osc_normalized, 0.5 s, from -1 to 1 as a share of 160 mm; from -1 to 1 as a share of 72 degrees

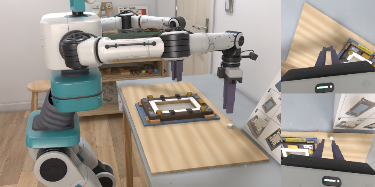R 588 -229 865, 0 0 -100, -17 -98 0, 32. L 517 164 875, 1 1 -100, 56 -83 0, 19. Base. Camera 18 -1316 1350, 20 92 -33, 98 -22 -3

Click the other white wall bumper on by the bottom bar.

[0.008, -0.091, -0.179, 0.000, 0.000, 0.000, 0.50, -0.637, -0.579, 0.000, 0.000, 0.000, 0.000, 1.00, 0.000, 0.000, 0.000]
